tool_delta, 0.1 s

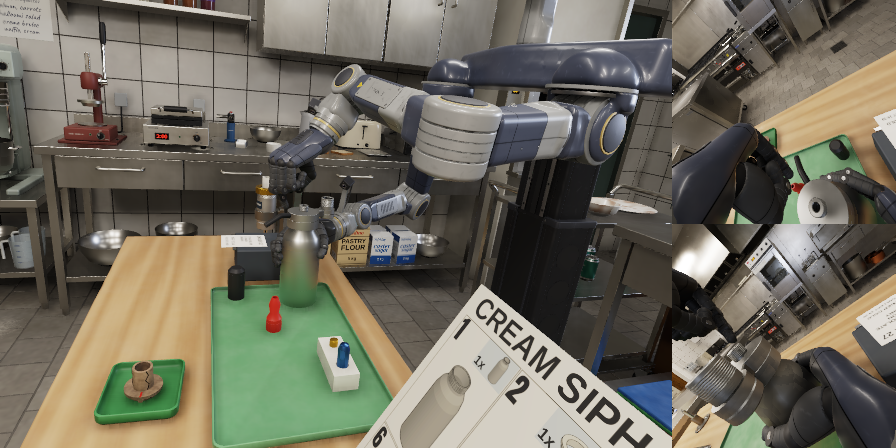R -40 310 775, 2 17 -98, -100 0 -2, 65, tips 15 10 125, 21 92 126, 4 89 126, -12 92 122, -27 95 107. L -71 205 753, 0 100 0, 87 0 50, 0, tips 21 -44 81, 17 -51 125, 6 -44 75, -10 -40 66, -22 -39 60. Base. Camera 1266, 3 30 95, 100 -9 0

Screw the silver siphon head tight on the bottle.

R500500500500500500485t500526497i501490501m500493499r500494500l500498501 L507518487500500467500t501499500i500501500m500500500r500500500l500500500 B500500500
